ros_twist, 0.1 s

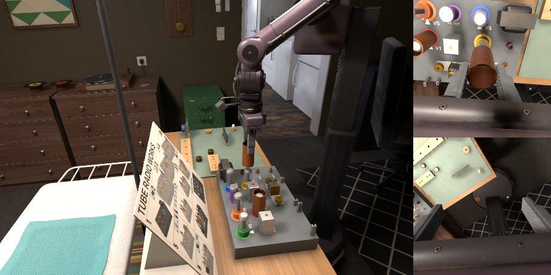R 436 88 574, 0 0 -100, 0 -100 0, 110. L 196 567 197, 0 0 -100, 47 -88 0, 36. Base. Camera 41 1250 595, 35 -81 -46, -93 -37 -5

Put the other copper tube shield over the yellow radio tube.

right_twist: {linear: {x: 0.000, y: 0.000, z: 0.000}, angular: {x: 0.00, y: 0.00, z: 0.00}}
right_gripper: {position: 0.110}
left_twist: {linear: {x: 0.001, y: 0.003, z: -0.128}, angular: {x: 0.00, y: 0.00, z: 0.00}}
left_gripper: {position: 0.034}
cmd_vel: {linear: {x: 0.000, y: 0.000}, angular: {z: 0.00}}
